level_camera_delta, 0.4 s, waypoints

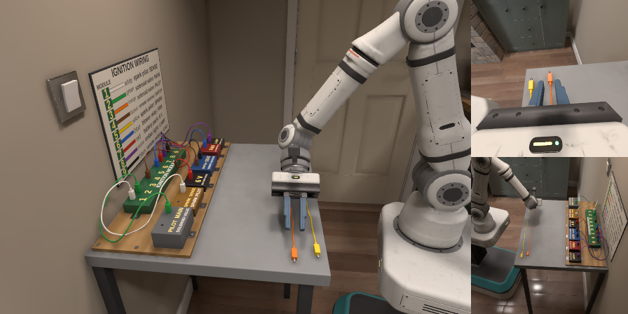R 118 450 532, -11 57 -81, -99 0 14, 22. Base. Camera 1350, -2 46 89, 100 4 0

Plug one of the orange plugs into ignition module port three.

R494528463499502501500 B500500500
